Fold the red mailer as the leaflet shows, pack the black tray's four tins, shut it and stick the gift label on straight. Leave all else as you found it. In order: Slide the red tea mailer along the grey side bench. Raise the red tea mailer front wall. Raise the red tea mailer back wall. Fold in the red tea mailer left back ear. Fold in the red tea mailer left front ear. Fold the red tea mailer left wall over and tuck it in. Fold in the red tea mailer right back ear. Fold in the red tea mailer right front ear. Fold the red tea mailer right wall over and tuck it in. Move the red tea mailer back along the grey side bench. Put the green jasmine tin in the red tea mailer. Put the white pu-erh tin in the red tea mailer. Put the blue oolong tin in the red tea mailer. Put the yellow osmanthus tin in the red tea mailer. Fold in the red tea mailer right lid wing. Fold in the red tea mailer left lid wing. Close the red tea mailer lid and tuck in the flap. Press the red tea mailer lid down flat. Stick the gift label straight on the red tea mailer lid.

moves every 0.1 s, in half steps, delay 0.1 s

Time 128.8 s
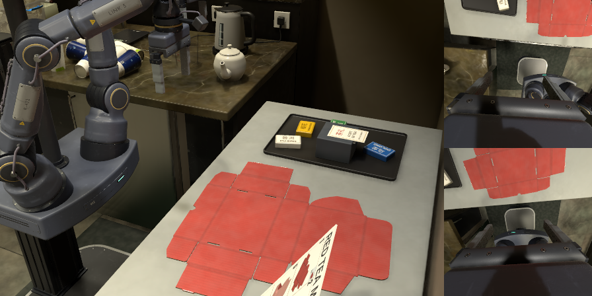C531 R466610507500600500458500409110e395581495 L476604596504599488457491410110e399573605

L565522495470500494500e552516565
L576532486467498497500
L583544473467498500500
L589552460469498504500e587532548
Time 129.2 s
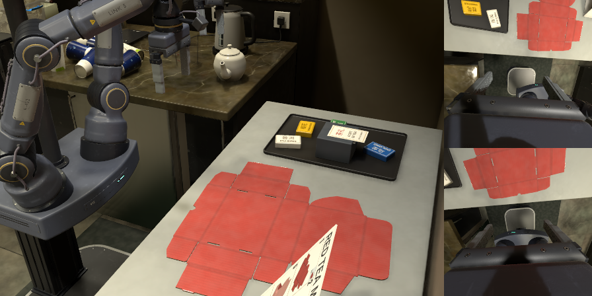C531 R466610508500600500458500409110e395581495 L491609595507594466458472414110e410576619

L593562441469498507500e599538532
L592576419472498509500e607542515
L586586405478498512500e609546497
L575592387481500515500e608546478
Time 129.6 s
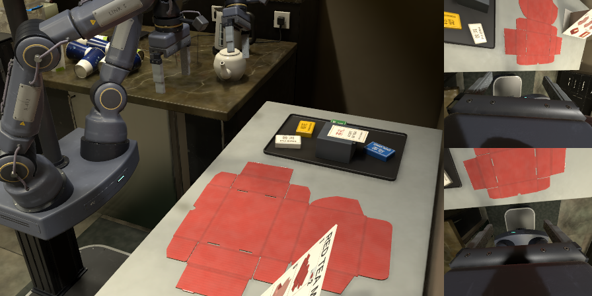C531 R466610508500600500458500409110e395581495 L510623581502585448461452421110e430584626

L565600372485500516500e605548458
L549604362491500516500e597548443
L532602360498500514500e582544432
L516598362499500513500e568542424
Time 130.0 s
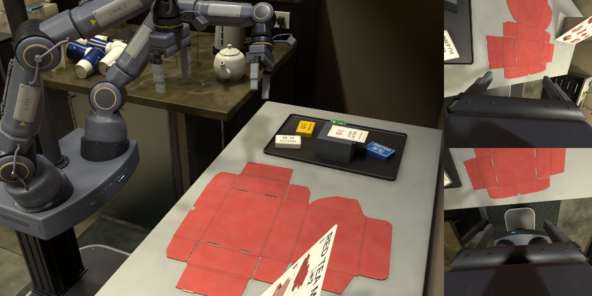C531 R466610508500600500458500409110e395581495 L523644554491580441468441426110e453595618

L502598368502502510500e557538419
L491590380505502510500e544536421
L485580393506502508500e534532425
L481568412506502505500e523526434
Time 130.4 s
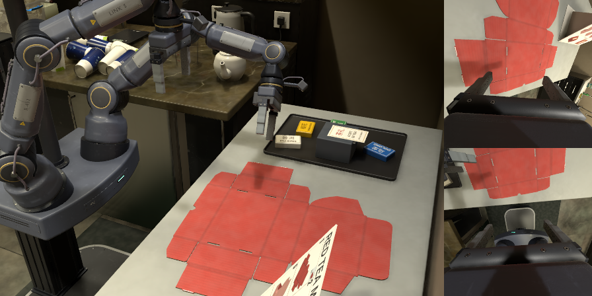C531 R466610507500600500458500409110e395581495 L523666524482580443472441425110e467605598

L482556428504502501500e515520446
L485542448503502500500e507514460
L488526469503502500500
L494512486
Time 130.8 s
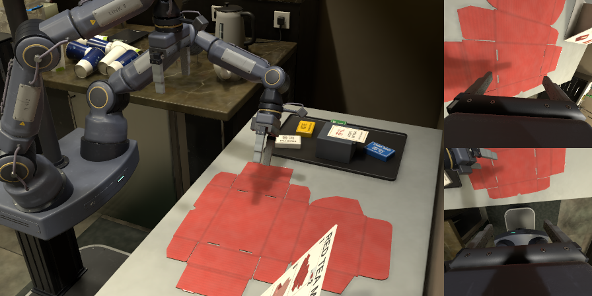C531 R466610507500600500458500409110e395581495 L520675513480582446471442424110e469608589

L497504497
hold
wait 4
L496500502
hold
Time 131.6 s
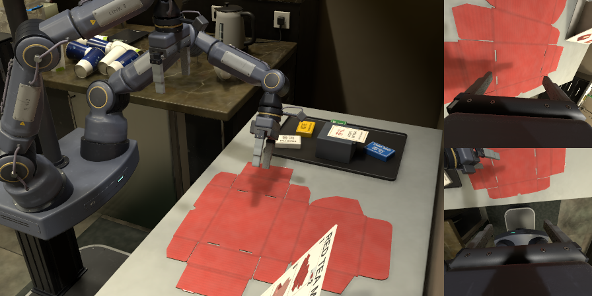C531 R466610507500600500458500409110e395581495 L520676512480582446471443423110e470609588

hold
hold
R521548484508498497460 L499522501500500500460
R543592469518498492460 L499544501500500500460
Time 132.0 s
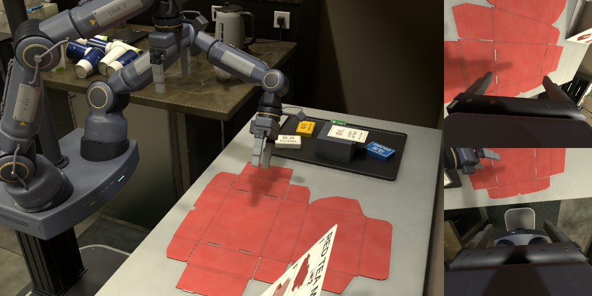C531 R467611507500600501458501409110e395581495 L520676512480582446471443423110e470608588

R554614460522498491460 L499558499500500500460
R552610464521496489500 L497554500500500500460
R554612463521496489460 L497552500500500500460
R555612461522498491460 L500550500500498500460
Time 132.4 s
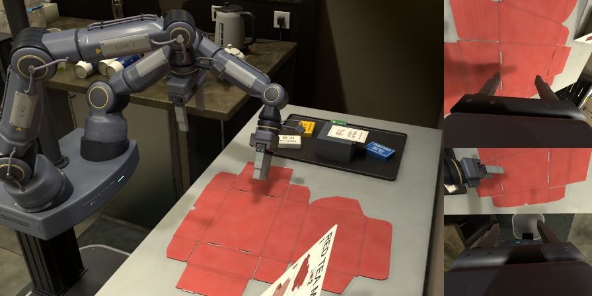C531 R478634499506599516461517410075e396583487 L520687512480582446471443423069e472612588

R552610461522498491460 L499532501500498500460
R552612461521496489460 L497512503500500500460
R552610461521496489462 L497500500500500500467
R554612463521498489500
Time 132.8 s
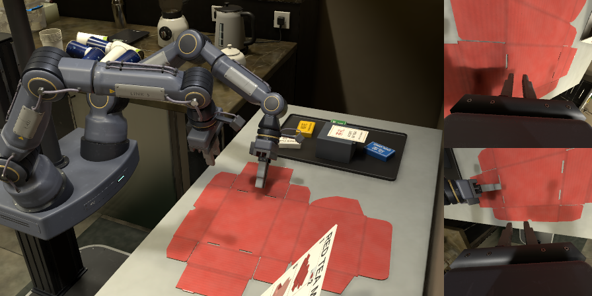C531 R490658491512594532464534413017e404591478 L520693512480582446472442423011e474615588

R554612463522498488500
R554610463524498489500
R554612463522498491500
R551604466519498491500
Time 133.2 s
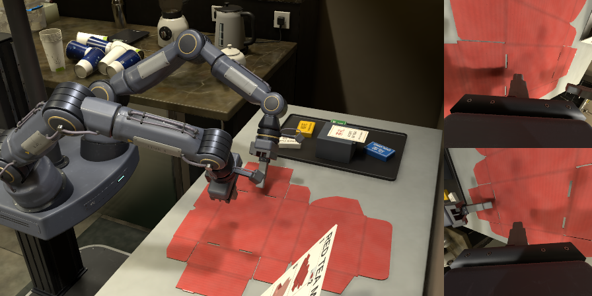C531 R502681483517586547469550420000e416607467 L519692512480582446472443423000e474615588

R530564479512498492500
R511526491 L499500501
hold
hold
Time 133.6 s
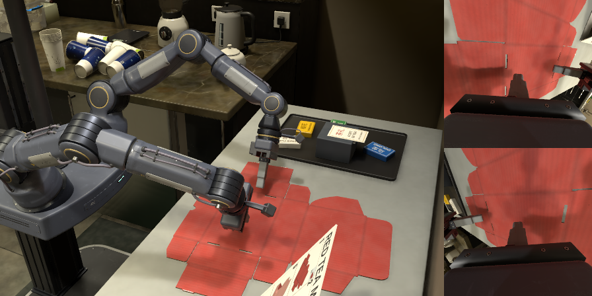C531 R508693479520582554472558423000e423622462 L519692512480582446472443423000e474615588

R497500500
hold
R496500502
hold
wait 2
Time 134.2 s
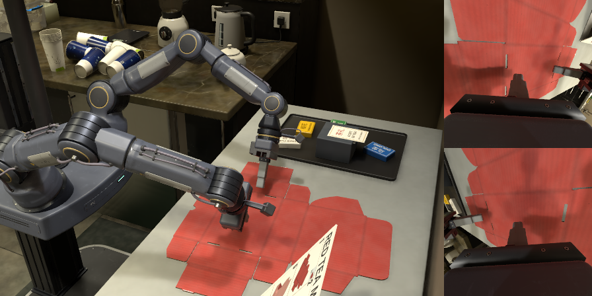C531 R507693479520582554472557423000e422621462 L520692512480582446472443423000e474615588

R500522506 L500522503
R502540507500498500500 L502540507
R503542506 L502542507
R497526503 L495528506
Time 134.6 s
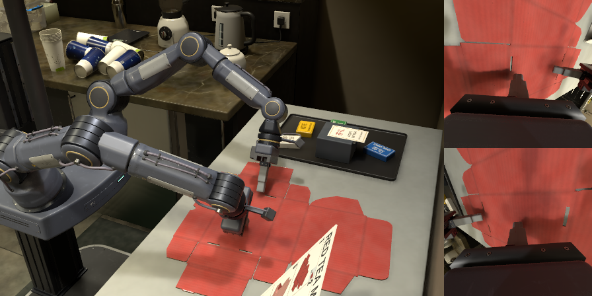C531 R508698480519582554472557423000e423623462 L520698513480582446472443423000e475617588

R474514511500502500500 L476514511
R450508522500504500500 L455508521501504499500
R437508529499504501500 L443508526
R435508529500504503500 L440508526501506501500
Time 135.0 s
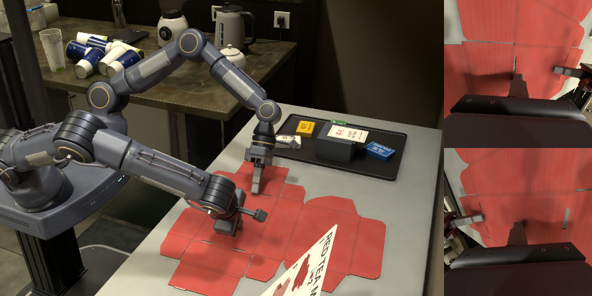C531 R502699483522582554471558424000e421620460 L515699516480582446471443424000e474615590

R433508531500504503500 L440508526
R433508531500504503500 L440508526501506501500
R435508532501504501500 L439508528501506501500
R435508532501504501500 L440508526501506501500
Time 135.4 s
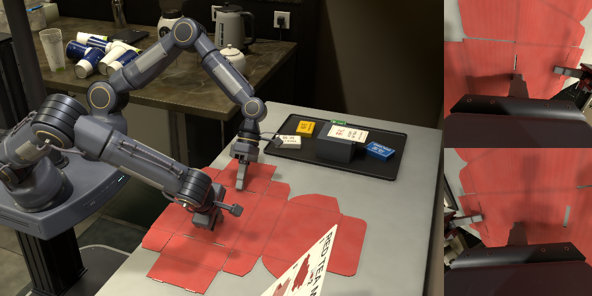C531 R489699489523582553468558425000e410608458 L503699522478582447468443425000e469607598

R435508532499504501500 L437508526501506501500
R435508532 L439508525
R433508531500504503500 L437508526501506501500
R433508531501504501500 L439508525
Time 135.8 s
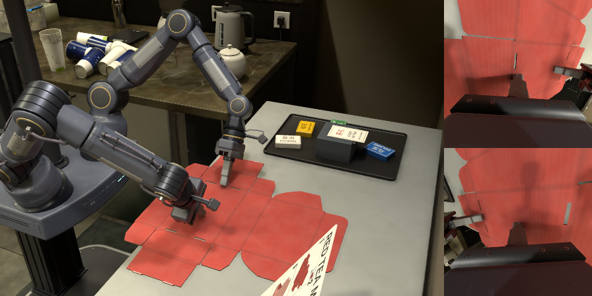C531 R478699494525582551466557425000e404602458 L493699526477582448466443425000e466603601

R433508531501504501500 L440508526499506501500
R439508531 L441508525
R458508521500502503500 L460508517501504501500
R479508511
